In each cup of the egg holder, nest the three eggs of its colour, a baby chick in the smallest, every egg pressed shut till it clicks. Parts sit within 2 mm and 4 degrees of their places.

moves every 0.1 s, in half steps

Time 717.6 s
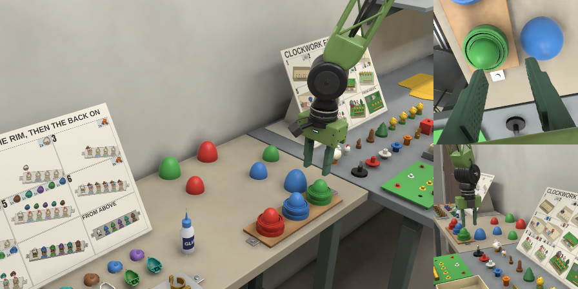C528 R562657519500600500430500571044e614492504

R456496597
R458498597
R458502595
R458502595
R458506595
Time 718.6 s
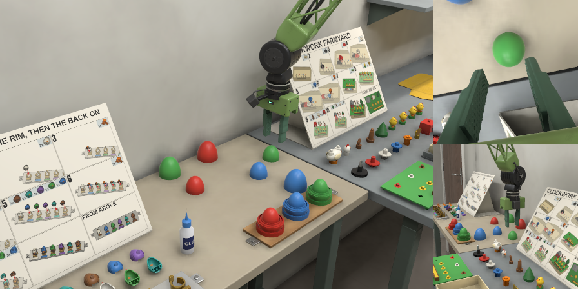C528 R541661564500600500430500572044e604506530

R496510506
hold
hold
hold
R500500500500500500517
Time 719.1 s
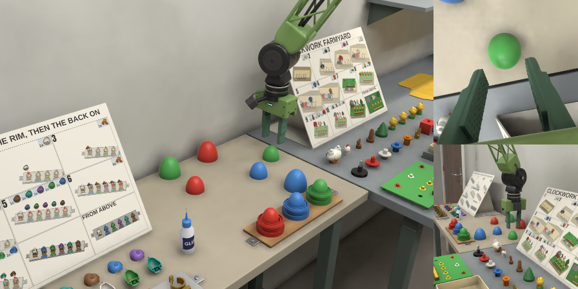C528 R541662564500600500430500572044e603507531

hold
hold
hold
R500502500
R500514500
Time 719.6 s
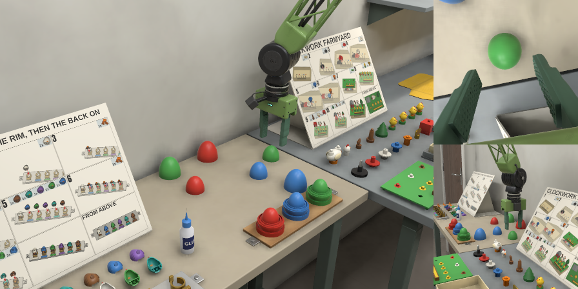C528 R541662564500600500430500572061e603507531

R500528500
R500540500
R502544500
R500540500
R500528500
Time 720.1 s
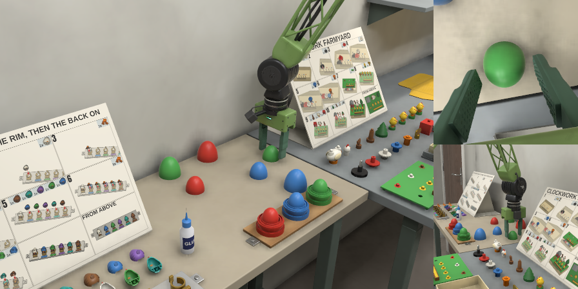C528 R541673564500600500430500572061e597512534

R500516500
R502510500
hold
R500502500
hold
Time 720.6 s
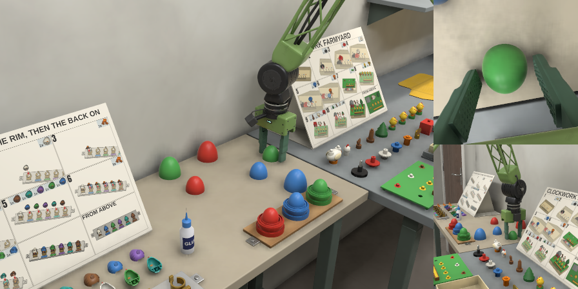C528 R541675564500600500430500572061e596514535

hold
R500498500500500500460
R500500500500500500460
R500500500500500500460
R500502500500500500460
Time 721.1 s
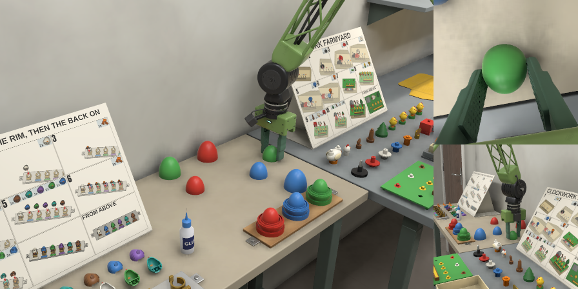C528 R541675564500600500430500572046e596514535

R500500500500500500490
R500500500500500500490
R500500500500500500490
R500496500
R500488500
R500474498
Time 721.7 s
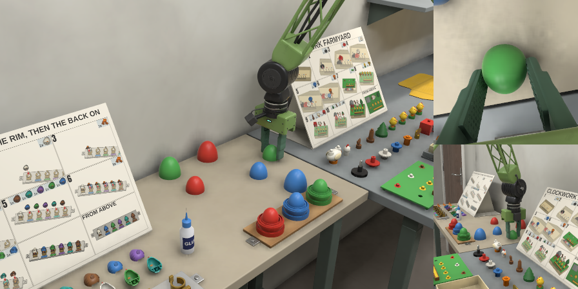C528 R541674564500600500430500572045e597513535

R502462494
R509446481
R518438465
R526442440
R533456422
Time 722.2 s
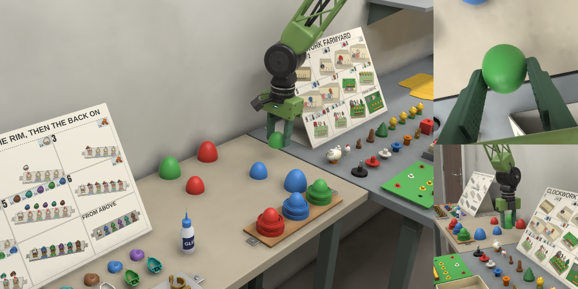C528 R545660556499600500430499572045e606503526

R540472411
R542484407
R542494405
R542496405
R542500405
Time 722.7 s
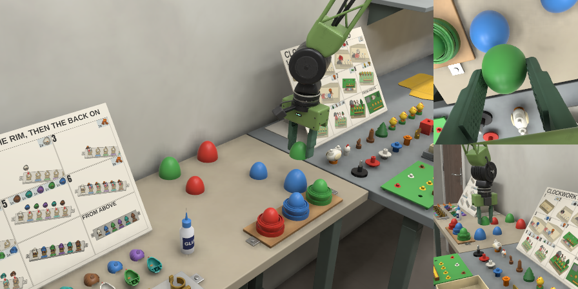C528 R556655531500600501430499572045e613493510

R540500409
R535500422
R526500440
R518500461
R510500475
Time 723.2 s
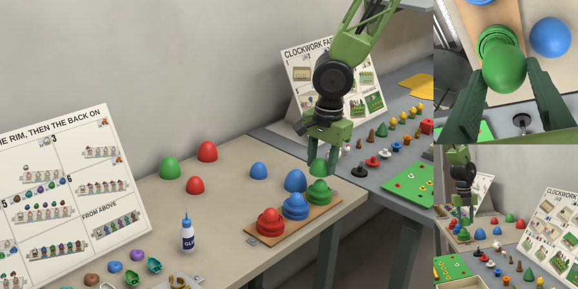C528 R565655512500600500430499572045e617489499

R505500488
hold
hold
hold
R500510500
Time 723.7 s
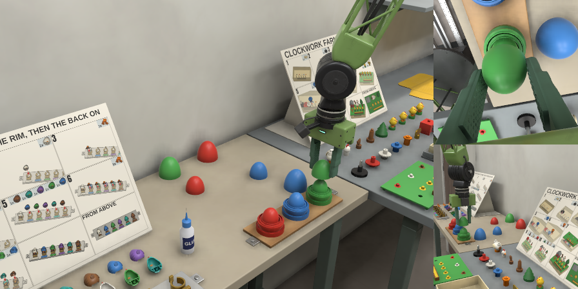C528 R565655510500600500430500572045e617489498

R500522500
R500534500
R500538500
R500530500
R500520500
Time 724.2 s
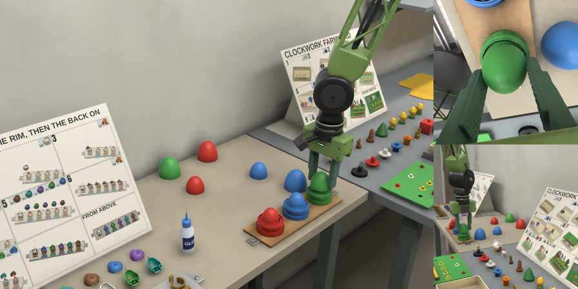C528 R565664510500600500430500572045e610494500

R500512500
R498508500
R500502500
hold
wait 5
R500502500
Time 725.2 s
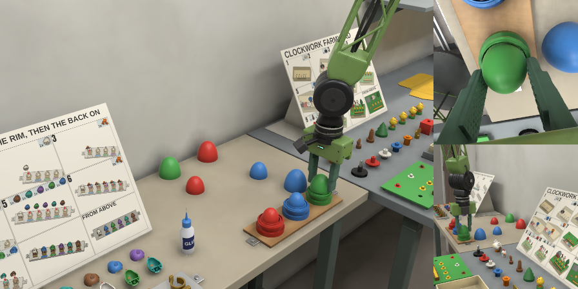C528 R565665510500600500430500572045e608495500

R500506500
R500508500
R500506500
R500504500
R500504500
R500504500
hold
R500502500
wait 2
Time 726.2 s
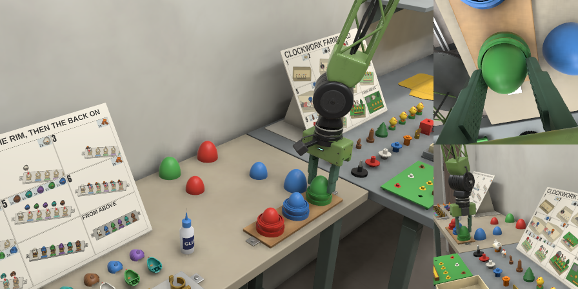C528 R565666510500600500430500572045e607496501

R500500500500500500515
R500500500500500500510
hold
hold
R500498500
R500494500
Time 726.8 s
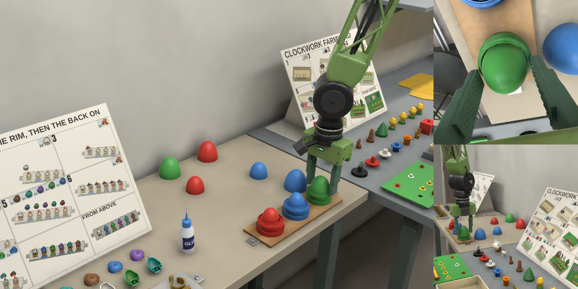C528 R565666510500600500430500572055e607495501

R500486500
R500474500
R496462504
R487450513
R466456530
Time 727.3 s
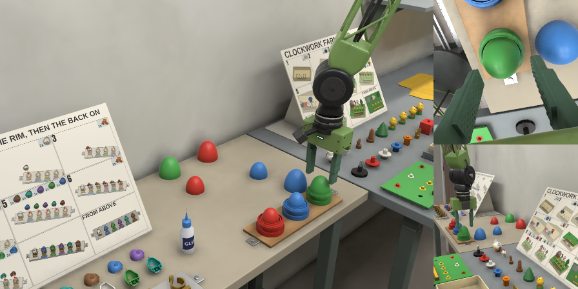C528 R564658512500600500430500571055e614491500

R439472552
R420492569
R416498573
R418504573
R416510571
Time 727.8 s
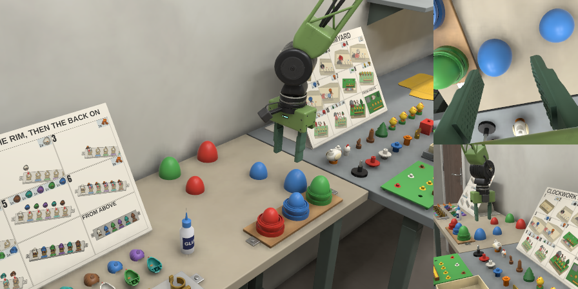C528 R544654529500600500430500572055e608497509

R426520563
R445528548
R466532532
R483528515
R494516504
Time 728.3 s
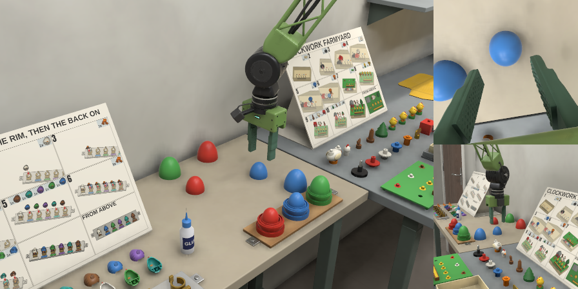C528 R531661541500600500430500572055e597506517

hold
R500502500
hold
hold
R500514500500500500506
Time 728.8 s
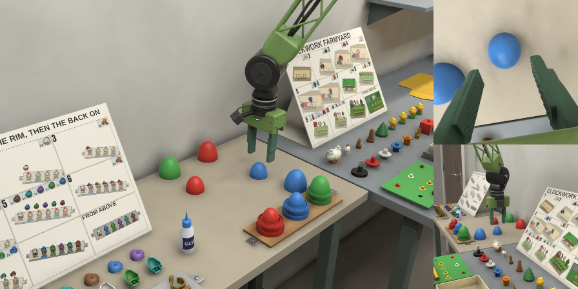C528 R531662541500600500430500572055e596507517

R500530500
R500542500
R500544500
R500538500
R500528500
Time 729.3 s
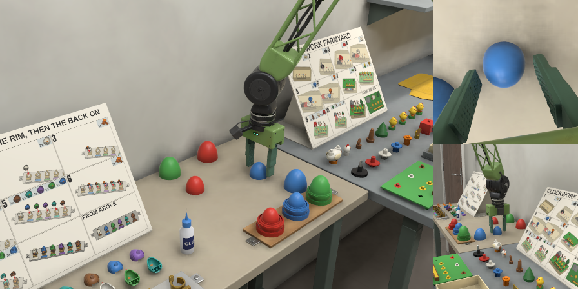C528 R531673541500600500430500572061e590512519

R502516498
R500512500
hold
hold
hold
R500500500500500500460
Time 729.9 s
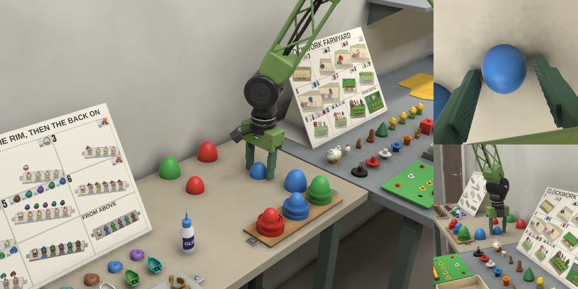C528 R531675541500600500430500572061e589514520

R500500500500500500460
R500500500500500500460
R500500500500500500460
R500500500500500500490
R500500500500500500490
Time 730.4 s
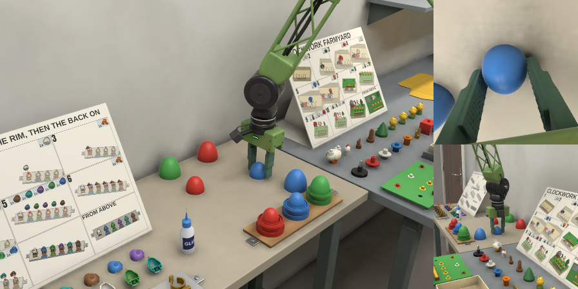C528 R531675541500600500430500572046e589514520

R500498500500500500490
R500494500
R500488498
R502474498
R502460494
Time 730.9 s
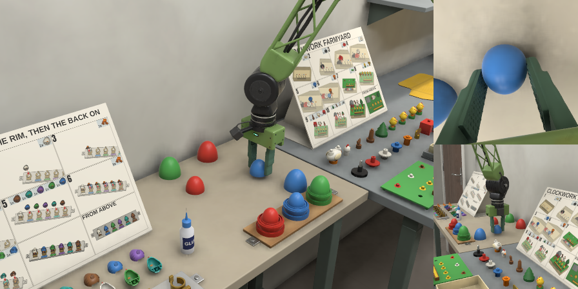C528 R531672541500600500430500572046e591512519

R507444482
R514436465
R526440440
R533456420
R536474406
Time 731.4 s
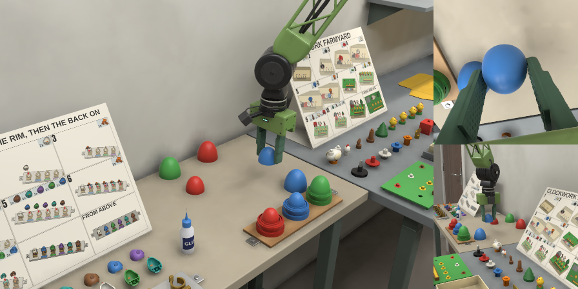C528 R536657528499600500430499572046e602500508

R538488401
R540496401
R538498405
R533500418
R526502436
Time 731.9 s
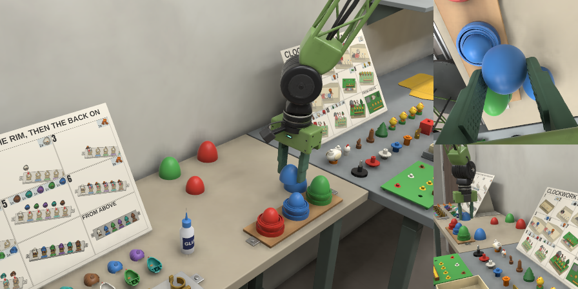C528 R545655504499600501430499572046e608494493

R517500457
R508498473
R503500490
R502502498
hold
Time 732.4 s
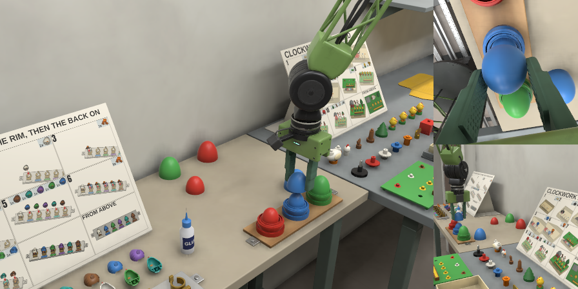C528 R549655495500600500430500572046e609493489

R500500500
R500500500
R500510500
R500524500
R500534500
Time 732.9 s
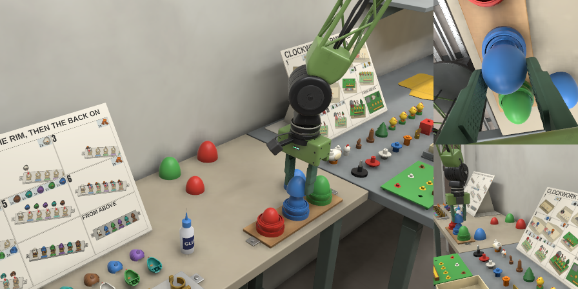C528 R549659495500600500430500572046e607495489

R500536500
R500530500
R500522500
R500512500
R500506500
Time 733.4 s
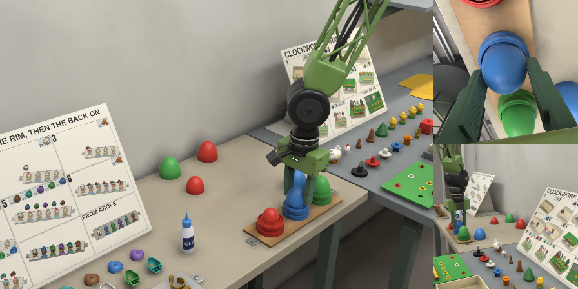C528 R549665495500600500430500572046e601498490

hold
hold
R500502500
hold
hold
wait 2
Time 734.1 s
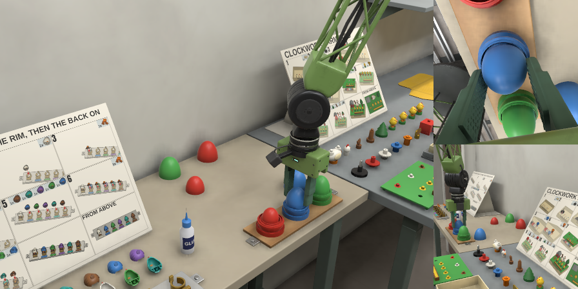C528 R549665495500600500430500572046e601499490

R500500500500494500500
R500500500500490500500
R500500500500492500500
hold
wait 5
R500502500
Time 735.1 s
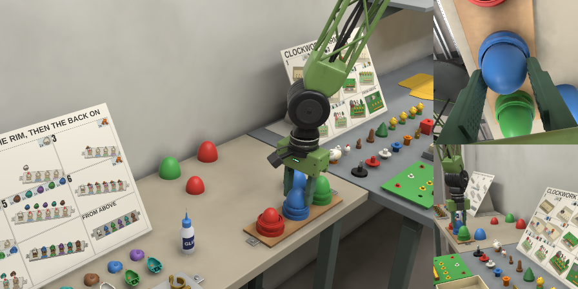C528 R549665495500600500426500568046e601499490

R500506500
R500506500
R500506500
R500506500
hold
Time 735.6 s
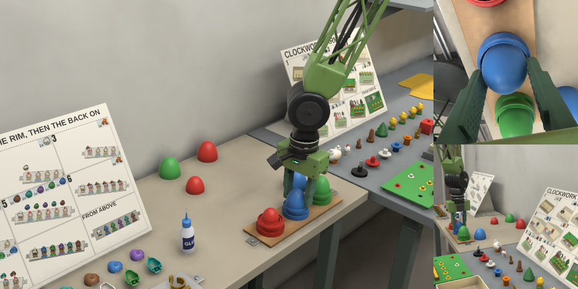C528 R549667495500600500426500568046e600499490

hold
hold
R500502500
hold
R500500500
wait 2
R500502500500500500515
R500500500500500500509
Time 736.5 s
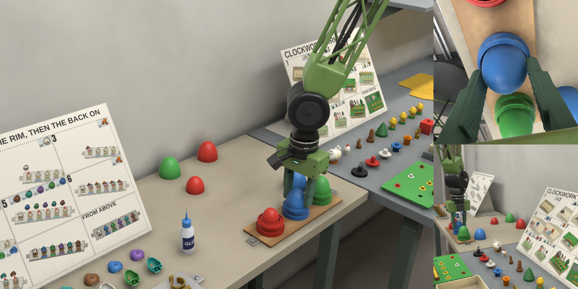C528 R549667495500600500426500568048e600499490

hold
hold
hold
hold
hold
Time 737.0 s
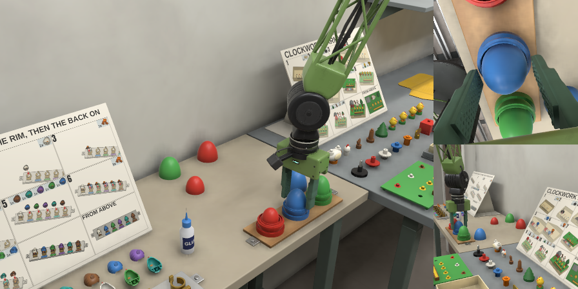C528 R549666495500600500426500568055e600499490

hold
hold
R500496500
R500490500
R500482500
R500472500
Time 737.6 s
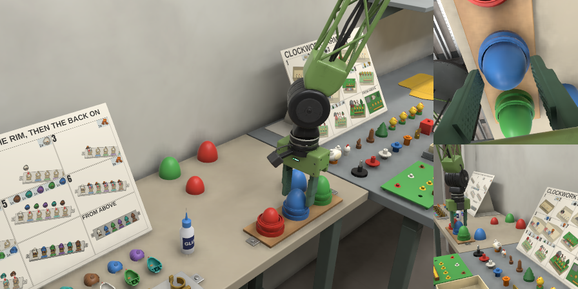C528 R549665495500600500426500568055e601498490

R492458504
R479450509
R449462523
R420482535
R406494542
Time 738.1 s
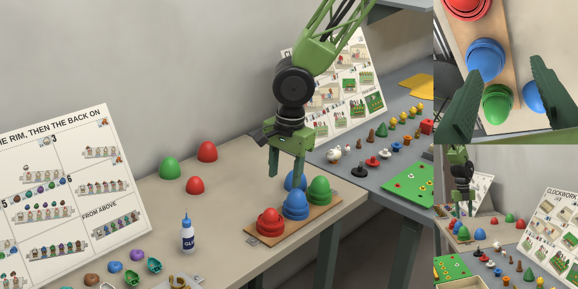C528 R538654500500600500426500568055e604496492

R406496542
R406498542
R404502542
R404504542
R406506542
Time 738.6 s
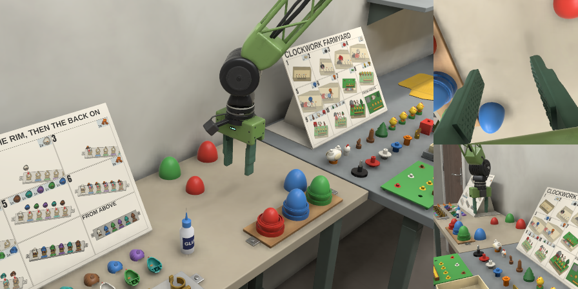C528 R512654512500600500426500568055e590507498

R406512540
R410516540
R426524533
R447528523
R471526512
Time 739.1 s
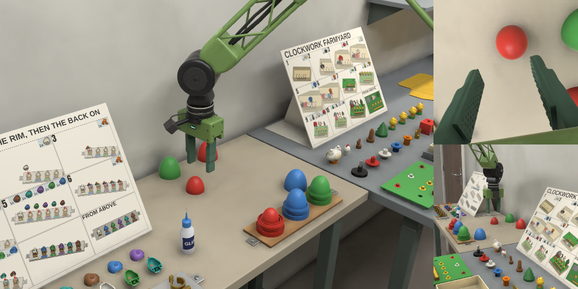C528 R491659521500600500426500568055e577521504

R488520505
R496510502
hold
R500500500
hold
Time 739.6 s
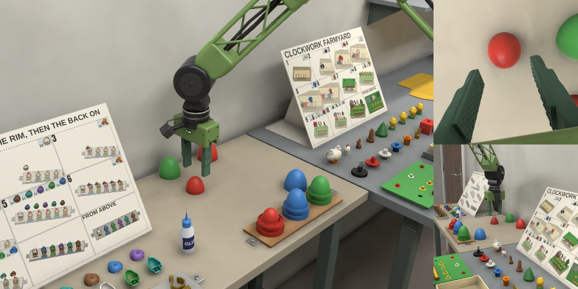C528 R489662522500600500426500568055e575523505

R500502500500500500506
R500516500
R500530500
R500540500
R500544500
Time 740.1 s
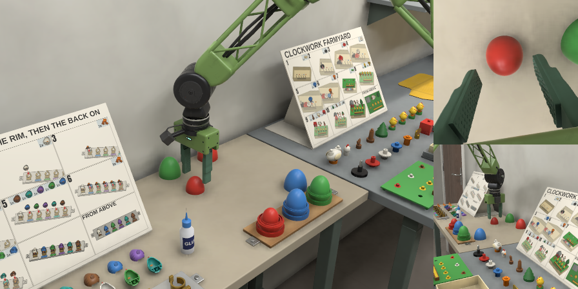C528 R489668522500600500426500568061e572526505

R500538500
R500528500
R500516500
R500510500
hold
